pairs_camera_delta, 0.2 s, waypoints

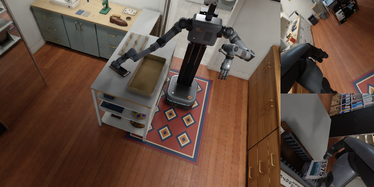R -228 -319 2095, -43 13 90, -74 52 -43, 30, tips 17 14 124, 26 77 125, 6 44 70, -13 40 62. L 696 -176 1697, -6 60 79, 29 -75 59, 96, tips 17 13 122, 29 -106 123, 6 -107 125, -18 -107 121. Base. Camera 1583, 6 -60 -79

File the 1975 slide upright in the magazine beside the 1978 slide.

R: position x=+0 y=+6 z=+8 rotation rx=-0.1 ry=-0.1 rz=+0.0 grip=-15 thumb thumb_x=+0 thumb_y=+3 thumb_z=+0 index index_x=+0 index_y=-3 index_z=+0 middle middle_x=+0 middle_y=+0 middle_z=+1 ring ring_x=+0 ring_y=+0 ring_z=+0 | L: position x=+0 y=+0 z=+0 rotation rx=+0.1 ry=+0.0 rz=+0.0 | base forward=+0 left=+0 turn_left=+0.0
